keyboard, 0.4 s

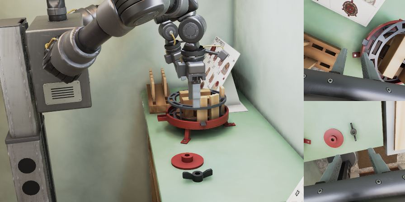R 101 405 1119, 0 100 0, 9 0 -100, 60. L 100 497 1678, 23 97 6, 28 -1 -96, 32. Base. Camera 676, -2 34 94, 100 6 0

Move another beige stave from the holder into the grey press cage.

L> a53 f9 w50 q38
